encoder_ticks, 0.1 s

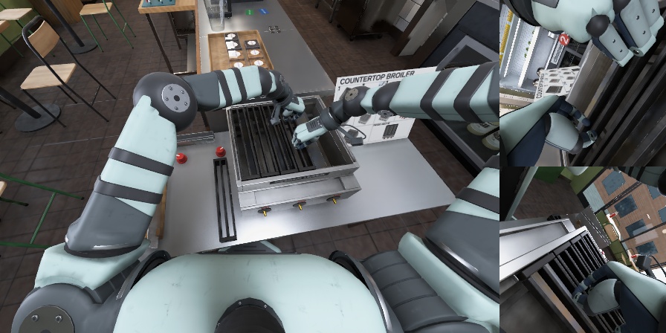R joints 144 28 10 108 -11 -41 -103, 457 -172 932, 12 1 -99, -16 99 -1, 0, tips 14 36 101, 15 44 102, 5 36 60, -8 34 53. L joints 115 -12 47 59 13 -27 -73, 587 -154 930, 23 3 -97, -17 99 -1, 4, tips 13 -26 103, 14 -49 105, 6 -36 60, -8 -34 53. Torso joints 672. Base. Head 0 60. Camera 122 -3 1387, 49 0 -87, 0 -100 0
3686,2372,2158,3278,1928,1585,875,0,14,36,101,15,44,102,5,36,60,-8,34,53,3352,1917,2580,2719,2197,1743,1213,4,13,-26,103,14,-49,105,6,-36,60,-8,-34,53,672,0,0,2048,2049,2733

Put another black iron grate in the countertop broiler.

3718,2351,2216,3332,1959,1625,926,0,13,27,104,13,53,105,5,36,62,-8,34,55,3413,2007,2592,2860,2198,1779,1203,0,12,-24,104,13,-51,106,6,-36,63,-8,-34,56,671,0,0,2048,2050,2733
